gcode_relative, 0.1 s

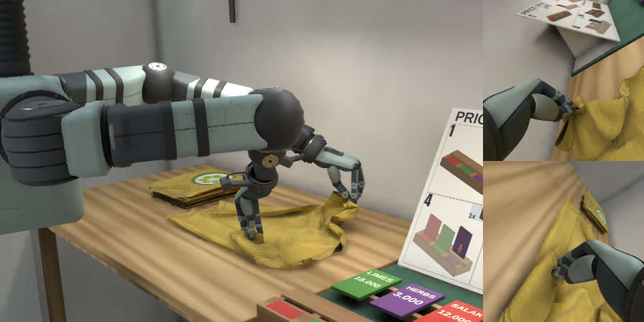R 458 31 31, 0 -9 -100, 5 100 -9, 0, tips 13 31 105, 18 42 105, 4 39 106, -10 38 102. L 689 19 66, 20 -17 -96, -74 62 -26, 0, tips 13 -33 105, 19 -41 105, 4 -40 106, -11 -38 102. Base. Camera -22 -1080 465, 38 90 -23, 91 -40 -5

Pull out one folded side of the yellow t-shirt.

T1 G91 G1 X0.0 Y-2.0 Z3.6 A0.0 B0.0 C-1.1 S0.0
